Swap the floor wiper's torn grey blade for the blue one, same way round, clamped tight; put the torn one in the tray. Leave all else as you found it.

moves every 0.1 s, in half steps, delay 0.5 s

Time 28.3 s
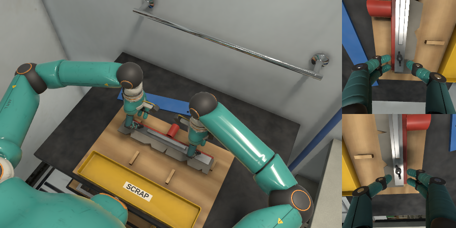C558 R517709350500600500547500588032t500476645i512524646m488524646e563662292 L468709375500600500452500412031t500524644i512475646m488475646e395663382

R498520501500476500500 L498520501500474500500i500506500m500506500
R498522501500470500500t500505500i500495500m500495500 L498524501500470500500t500495500
R500518500500470500500t500505500i500495500m500495500 L500520500500472500500t500495500i500506500m500506500
R500516500500472500500t500505500i500495500m500495500 L500518500500482500500i500506500m500506500
R500516500500474500500t500505500i500495500m500495500e502500499 L500516500t500496501i500506500m500506500
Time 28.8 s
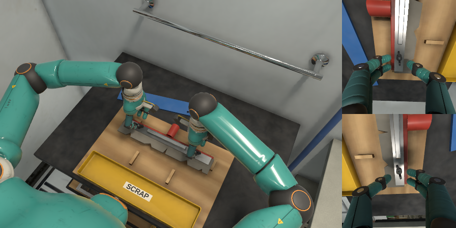C558 R517709350500600500547500588033t500475645i512524646m488524646e563662292 L468709374500600500452500412033t500525645i512475647m488475647e395662382

R500514500500484500500t500505500i500495500m500495500 L500512500500498500500t500496500i500506499m500506499
R500510500500494500500t500505500i500495500m500495500 L500510500t500495500i500506500m500506500
Rt500502500i500495500m500495500 L500506500t500499500i500506500m500506500
R501504502t500499500i500495500m500495500 L500506500i500505500m500505500
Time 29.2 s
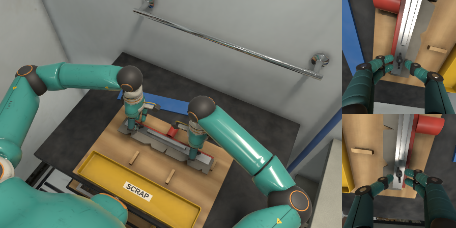C558 R517713350500600500529500596022t500480645i512519646m488519646e563664292 L468713375500600500471500404022t500520645i512481647m488481647e394665382

Ri500500499m500495500 Lt500498499i500501499m500501499
R500502500500498500500t500505498i500498499m500499499 L500502500500498500500t500492497i500503498m500503498
R499500498500486500500t500511496i500496498m500497498 L500500500500486500500t500487495i500506497m500506497
R500500500500474500500t500514495i500492497m500495497 L500498500500474500500t500485494i500509496m500509496
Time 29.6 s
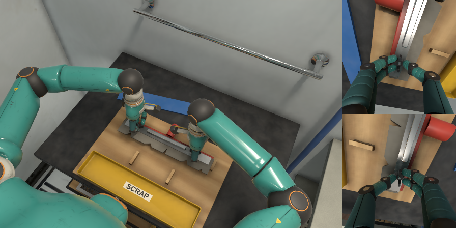C558 R517716350500600500517500599010t500486646i512513647m488513647e563665292 L468716374500600500474500403011t500516646i512488647m488488647e394666382

R498498501500468500500t500510497i500493498m500495498 L499496503500468500500
R499494503500468500500m500494498 L499494503500468500500t500489496i500508497m500508497
R499490503501470502500t500510496i500492497m500493497 L499492503500470500500t500491496i500507497m500506497
R498490501501472502500t500512495i500491496 L501490502500474500500t500491497m500506498
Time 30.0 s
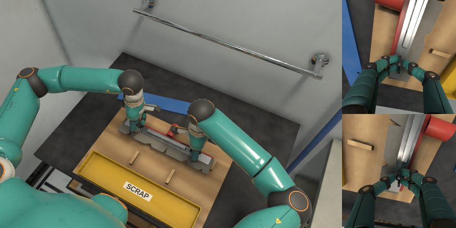C558 R517716350500600500516500599009t500485646i512511646m488509647e563665292 L468716374500600500475500403008t500516646i512491646m488491646e394667382

R498492501500482500500t500513494i500490496m500492497 L500492500500484500500
Lt500490496
Lt500491496
hold
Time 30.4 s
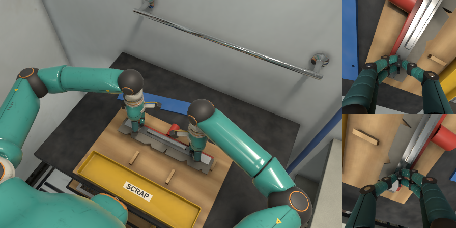C558 R517716350500600500495500600006t500487646i512511647m488510646e563665292 L468716374500600500496500400006t500514645i512491646m488491646e394667382

hold
R498492501 L498492501
R500482500500502500500 L498482501
R505474497500510500500 L493474504500506500500
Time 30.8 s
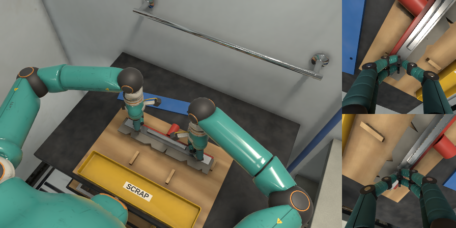C558 R517714350500600500482500598006t500488645i512511646m488510646e563664292 L468714374500600500508499400006t500514646i512491646m488491646e394666382

R512474489500518500500 L484476504500514500500
R530486472500524500500 L460486510500520500500
R550498457500530500500 L437498518500526500500
R561506449500534500500 L424504523500530500500
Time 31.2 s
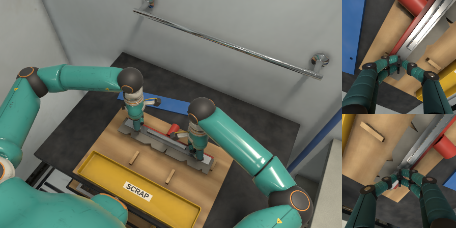C558 R517714350500600500482500598006t500488645i512511647m488510646e563663292 L468714374500600499508499400006t500514645i512491646m488491646e394666382

R561508449500536500500 L422508524500532500500
R551516456498536501500e528494437 L434518520498530501500
R539528467498534501500 L450528513499528503500
R524542480499530498500 L473542508501524502500
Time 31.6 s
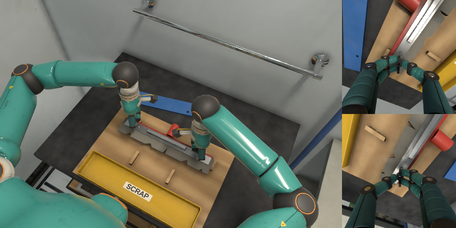C558 R520709347500600500493500600005t500488645i512511647m488510646e566661289 L464709376500600500500500400006t500514645i512491646m488491646e390663382

R508550493499524498500 L490550503500520500500
R500544500500520500500 L498544501500516500500
R501536502500516500500 L501536502500514500500
R500526500500508500500 L500526500
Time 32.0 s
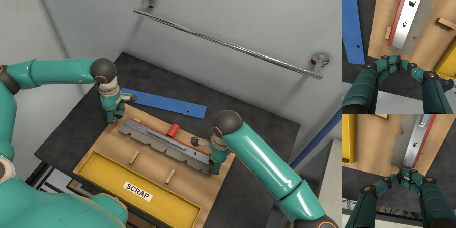C558 R532711337500600500519500598005t500488645i512511647m488510646e573660274 L448711380500600500477500403006t500514645i512491646m488491646e374662379

R500516500 L500516500
R500508500 L502508499
hold
Lm500507497
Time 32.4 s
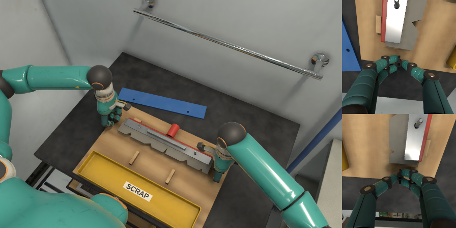C558 R535720334500600500537500593005t500488645i512511647m488510646e574664270 L444720381500600500462500407006t500514645i512491646m488491646e370665378

Lt500490496i500508497m500508497
Rt500509496i500492497m500494497 Lt500492497i500506498m500506498
R500498500t500503499i500497499m500498499 L500500500t500497499i500502499m500502499
Rt500499500i500501500m500501500 Lt500501500i500499500m500499500
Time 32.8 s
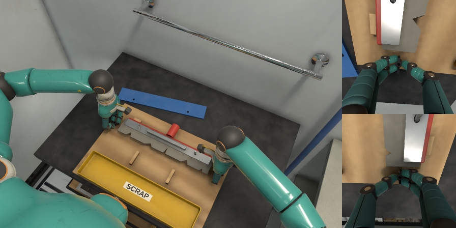C558 R535724334500600500541500591005t500488645i512511647m488510646e574666270 L445724381500600500459500409006t500514645i512491646m488491646e370667378

R500496500t500498500i500502500m500502500 L500498500t500502500i500498500m500498500
R500490500t500497500i500503500m500503500 L500494500t500504500i500497500m500496500
R500476500t500496500i500504500m500504500 L500486500t500504500i500496500m500495500
R500460500t500488500i500512500m500513500 L502478499t500512500i500486500m500486500
R498448501t500490500 L502472499t500519500i500479500m500479500
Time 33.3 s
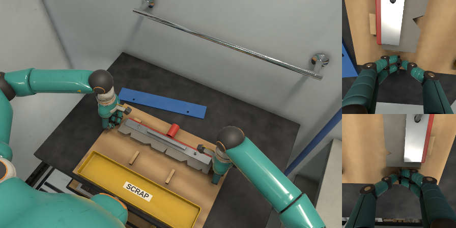C558 R535724334500600500541500591006t500488645i512512647m488510646e574666270 L444724381500600500459500409006t500514645i512490646m488491647e370667378

R494442506502500499500 L500470500t500525500i500473500m500474500
R478446514508502498500t500497500 L496470502t500527500i500472500m500472500
R460456524518502495500 L493470504502500499500t500522500i500476500m500476500
R442468536526502493500 L487468505507502496500t500513500
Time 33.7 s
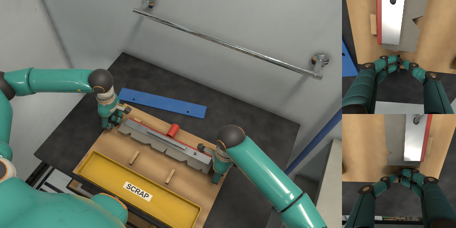C558 R535721334500600500541500591012t500484645i512515647m488513646e574665270 L444723381500600500459500409013t500518645i512487646m488487647e370666378

R429476545528504494500e480496547 L480466504513504495500
R420486550520504498500e471500564 L473466505515504494500
R421494552509504504500 L470464507517504493500
R422502553501502506500 L467464511519504492500
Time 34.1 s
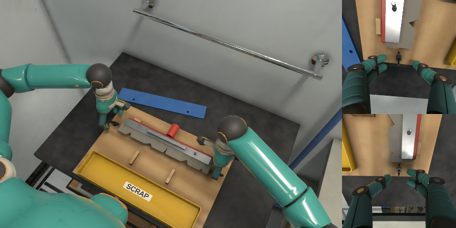C558 R533710336501600503541497591033t500474646i512525647m488524646e574660272 L444717381500600500459500409064t500542646i512461647m488462647e370664378

R422504553496502505500 L467462511519504492500
R424512553484504504500 L470466507517504493500
R429520550475504504500 L474468507515504494500
R444518539474502503500 L481476506513504495500
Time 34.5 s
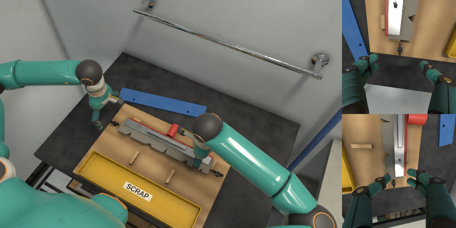C558 R519704345505598520543480588034t500474646i512525647m488525646e570659282 L441709383504600508457509410092t500555646i512446647m488446647e364659376

R461514528480500502500 L486484503510502497500
R477508517489500501500 L492490502
R490504507 L496494502
R496502502 L498498501500500500500
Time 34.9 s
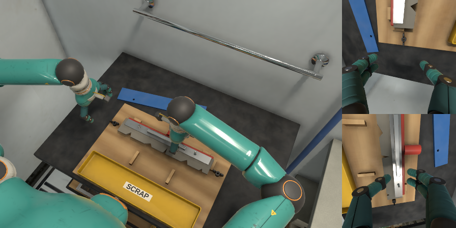C558 R502706356501599515546486588034t500474646i512525647m488525646e557661300 L434702385509597521456523414092t500555646i512446647m488446647e354652372

hold
L498500501
hold
L500500500
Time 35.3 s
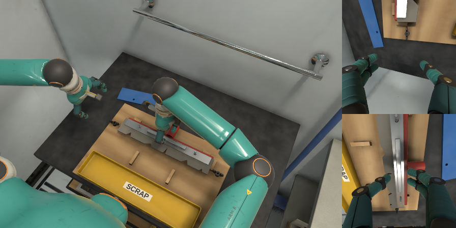C558 R493709363500600500547500588034t500474646i512525647m488525646e545662310 L431698386512595528455531416092t500555646i512446647m488446647e349648368

hold
hold
Lt500503500i500497500m500497500
Lt500510501i500490501m500490501
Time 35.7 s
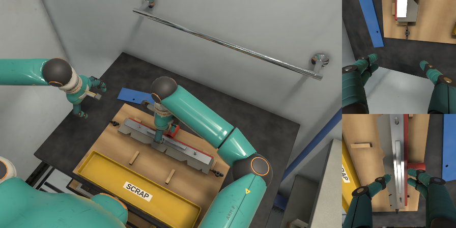C558 R492709363500600500547500588034t500474646i512525647m488525646e545662311 L430697386512595528455531416092t500555646i512446647m488446647e349648368

Lt500515501i500484501m500486501
Lt500513500m500487500
Li500489499m500489499
Lt500506499
Li500497499
hold
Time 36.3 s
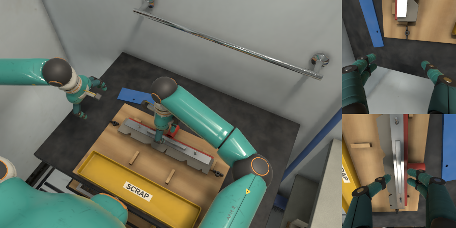C558 R492709363500600500547500588034t500474646i512525647m488525646e545662310 L430697386512595528455531416104t500561647i512440647m488440648e349648368

R500502500t500505500i500495500m500496500
R500514500i500494500m500495500
R500526500t500505500
R500528500t500505500i500494500m500495500
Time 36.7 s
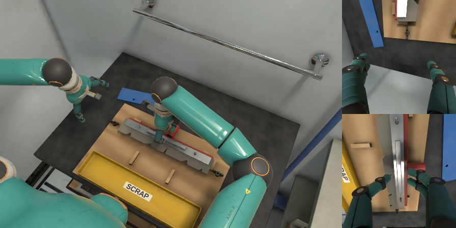C558 R492709363500600500547500588034t500474646i512525647m488525646e545662310 L430697386512595528455531416126t500573646i512426647m488426647e349648368

R500524500t500505500i500494500m500495500
R500522500t500505500i500494500m500495500
R500518500t500505500i500494500m500495500
R500512500t500505500i500494500m500495500
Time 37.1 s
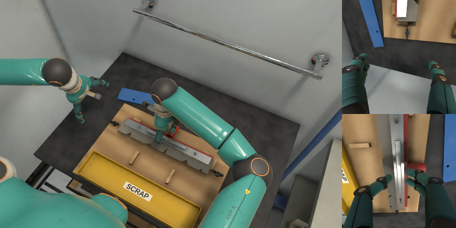C558 R492711363500600500547500588026t500478646i512521647m488521646e545663310 L430697386512595528455531416126t500575646i512426647m488426647e349648368

R500506500t500505500i500494500m500495500
Rt500501500i500499500m500495500
Rm500498500
Rt500509496i500493497m500495498
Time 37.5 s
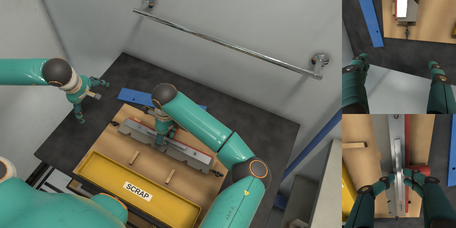C558 R492716363500600500547500588015t500483646i512515647m488516646e545666310 L430697386512595528455531416126t500575646i512426647m488426647e349648368

Rt500517492i500487494m500489495
Rt500523488i500482492m500484492
Rt500521489m500485493
R500500500 Lt500496500i500504500m500504500
R500492500 Lt500488500i500512500m500512500
R500482500 L504500498i500512500
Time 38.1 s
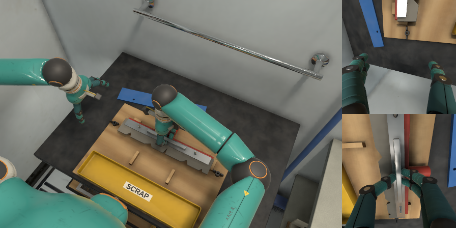C558 R492717363500600500547500588008t500487646i512512647m488512647e545667310 L430697386512595528455531416126t500575646i512426647m488426647e349648368

R500474500 L520500491499500498500t500490499i500511499m500510499
R500472500e501478502 L541504480498500496500t500493499i500511499m500510499
R500468500 L565506469495502496500t500494500i500511500m500511500
R503466501 L582506463494502494500t500494500i500513500m500512500
R513464500502500499500 L591508458494502494500t500494500i500513497m500513499
R530464500504500498500 L593508457494502494500t500493500i500512494m500512495e596526535
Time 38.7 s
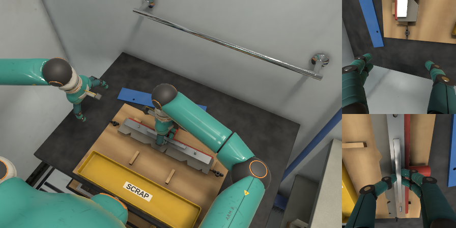C558 R492716363500600500547500588006t500488645i512511646m488511646e545666310 L431697386512595528455531416112t500565646i512436647m488436647e349648368

R557470496507500496500 L594508456494500494500t500492500i500506496m500505499e597520527
R583480494511500494500 L593508454493500492500t500491499i500503496m500504495
R596482493514502492500 L592510455495502491500t500491496
R601484493514500492500 L591516458494502494500t500496497i500500499m500501499
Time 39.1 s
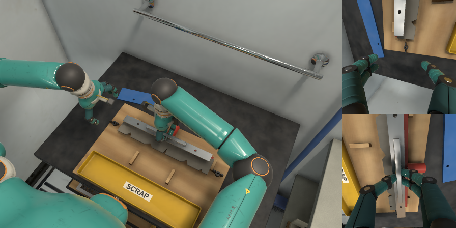C558 R493709363500600500547500588006t500488645i512511646m488511646e545662310 L443698380516595525455530416092t500558646i512449646m488448647e361654375

R602484495514500492500 L591522458488502504500t500497501i500503499m500504498
R602484495514500492500 L591526458483500516500t500499499i500499500m500501499
R601484493514500492500 L589534459482500521500t500496499i500501500m500502500
R602484495516500491500e541484437 L582538463481500524500t500491497i500504499m500503500
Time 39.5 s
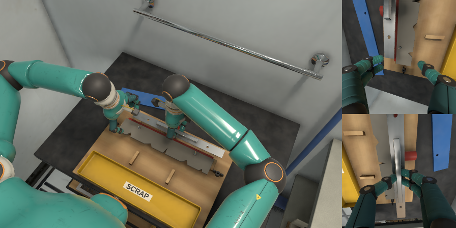C558 R504703362503600506547494588006t500488645i512511646m488511646e552658305 L463700370520596521456528415072t500549646i512461641m488458644e382659381

R599484494514500492500e536484437 L563534470483500523500t500498497i500499500m500499500
R595484494514500492500e529488441 L546524480488500516500t500499499i500501500m500501499e565494476
R578486497512500493500 L526514488495500507500t500503498i500497501m500497500e533484489
R557490496509500495500 L512506496i500498500e512484498
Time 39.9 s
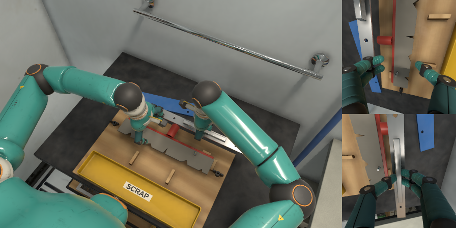C558 R526700361508598516546482587006t500488645i512511646m488511646e564657292 L483704361517598513454519413064t500543644i512462640m488462640e406663381

R529494498 Lm500498500e503494501
R509494500
L500500500
R500500500
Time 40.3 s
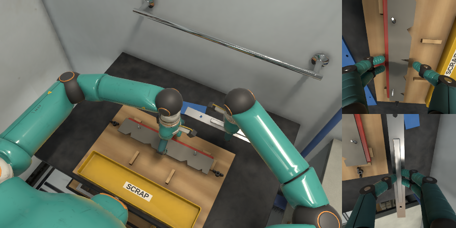C558 R548696360514595527545470584006t500488645i512511646m488511646e571654279 L497711354501600501453501412058t500538641i512463640m488463640e426664375

hold
hold
L498516501
L498532501502500499500
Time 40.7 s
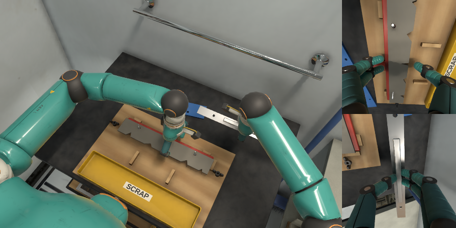C558 R556695360516594530544466583006t500488645i512511646m488511646e574653274 L498712354500600500453500412062t500540639i512461640m488461640e428662375

L498532501
Rt500520490i500484493m500484492 L499524498
L500518500
L500516500
L498514501
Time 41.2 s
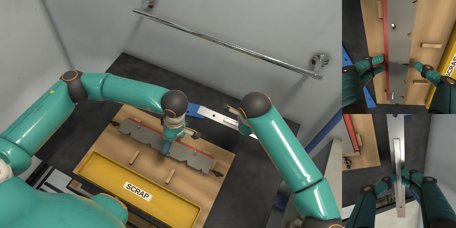C558 R556695360516594530544466583006t500488645i512511646m488511646e574653274 L499713354500600500453500412062t500540639i512461640m488461640e427663375

L498512501
L500508500
hold
hold
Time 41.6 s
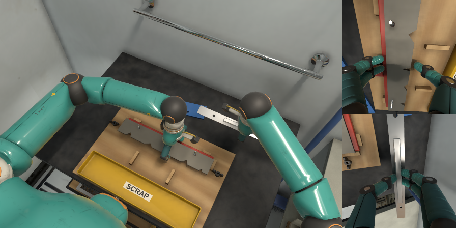C558 R556695360516594530544466583006t500488645i512511646m488511646e573653274 L498719354501600501453501412062t500540639i512461640m488461640e427666375

L500504500t500496494i500505493m500505493
L500508500t500495493
Li500505493m500505493
L500502500t500498499i500500501m500500501
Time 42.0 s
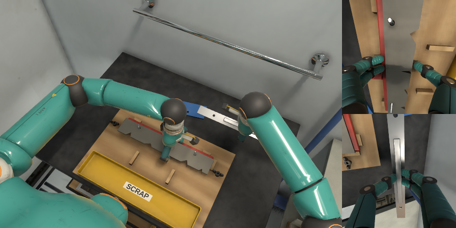C558 R556695360516594530544466583006t500488645i512511646m488511646e573653274 L498721354500600501453501412062t500540639i512461640m488461640e427667375

Lt500496504i500504502m500504502
L500502500t500489502i500508501m500508501
L500502500t500485499i500512498m500512498
Lt500485497
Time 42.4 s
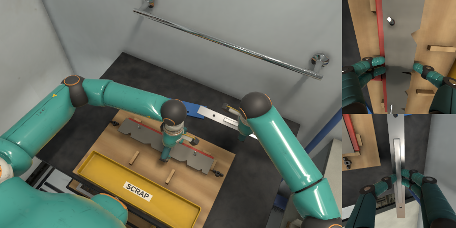C558 R556695360516594530544466583006t500488645i512511646m488511646e573653274 L498723354500600501453501412055t500537634i512465634m488465634e427668375

Lt500484494i500512495m500512495
hold
L500502500t500485493
L500496500
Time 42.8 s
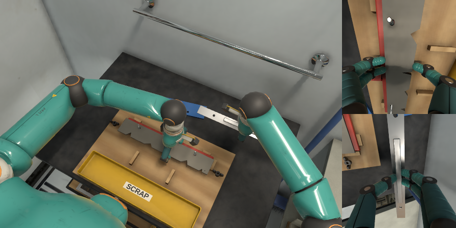C558 R556695360516594530544466583006t500488645i512511646m488511646e573653274 L498722354501600501453501412053t500536637i512466635m488466636e427668375

L500488500500500500500t500486494i500509497m500509497
L500480500
L500476500
L500476500
L500472500t500487497i500511497m500511497
L500464500
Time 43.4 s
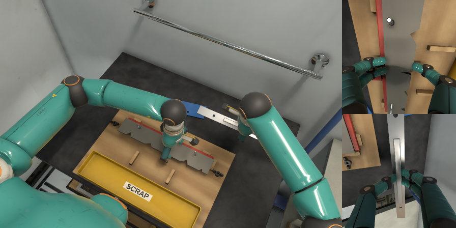C558 R556695360516594530544466583006t500488645i512511646m488511646e573653274 L498722354501600501453501412050t500535636i512468634m488468634e427668375

L498460496
L489460479
L478462460
L467474434498502501500e495468503
